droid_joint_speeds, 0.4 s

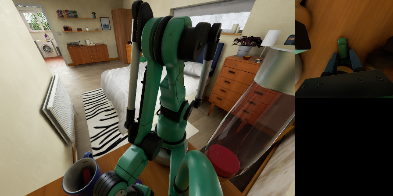R joints -67 25 167 21 100 77, 20 211 26, -39 -2 -92, 12 99 -7, 27. Camera 21 254 405, 19 -80 -56, -97 -24 0

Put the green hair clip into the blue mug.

[0.00, 0.00, 0.01, 0.00, 0.00, 0.01, 1.00]
